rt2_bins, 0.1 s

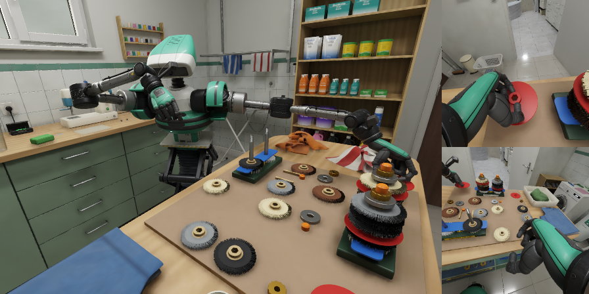R 406 132 234, -20 36 -91, 86 51 1, 23, tips 16 20 106, 17 73 108, 6 43 74, -10 40 66, -22 39 60. L 472 818 66, 42 -8 -90, -18 -98 0, 14, tips 17 -26 107, 17 -66 108, 6 -44 66, -10 -40 59, -21 -40 54. Base. Camera 1133 423 413, -92 -18 -35, -18 98 -3

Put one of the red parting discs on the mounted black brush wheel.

0 128 128 128 128 128 128 192 128 128 128 128 128 128 128 128 128 128 128 128 128 128 128 124 121 146 128 128 128 255 128 128 128 128 128 128 128 128 128 128 128 128 128 128 128 128 128 128
